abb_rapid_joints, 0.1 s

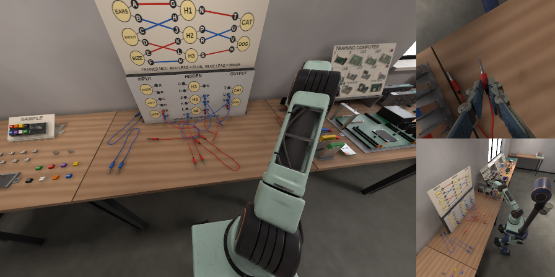R joints 33 53 -8 54 -2 93 157, 459 -357 90, -35 11 -93, 26 96 1, 13. Torso joints 236. Base. Head -7 47. Camera -1 125 592, 67 -9 -73, -13 -99 0
MoveAbsJ [32.9,53.2,-7.6,53.9,-1.5,93.1,156.8], vmax, fine, tool0;
g_MoveTo 12.6;
Set_torso [236.1];
Set_base [0.0,0.0,0.0];
Set_head [-7.3,47.3];

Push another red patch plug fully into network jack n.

MoveAbsJ [27.1,47.1,-6.2,60.3,-8.1,90.7,144.8], vmax, fine, tool0;
g_MoveTo 0.0;
Set_head [-7.3,47.2];
